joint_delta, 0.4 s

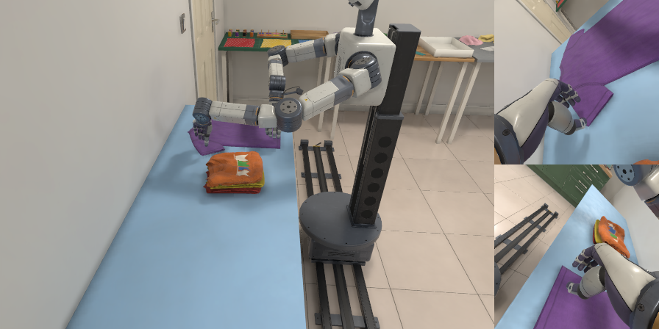R joints 73 15 -94 107 68 -49 6, 383 134 62, 0 2 -100, 4 100 2, 34, tips 15 22 125, 21 71 125, 4 71 125, -13 72 121, -28 73 110. L joints 68 30 -60 47 99 -73 -74, 688 225 65, 6 -1 -100, -18 98 -2, 35, tips 15 -22 125, 21 -72 125, 4 -72 125, -12 -73 122, -28 -75 109. Torso joints 654. Base. Camera 428 1546 816, 5 -83 -55, -100 -7 1

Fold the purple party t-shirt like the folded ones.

R490475484465509511468501t500500500i500500500m500500500r500500500l500500500 L509459494408494489427501t500500500i500500500m500500500r500500500l501500500 T499
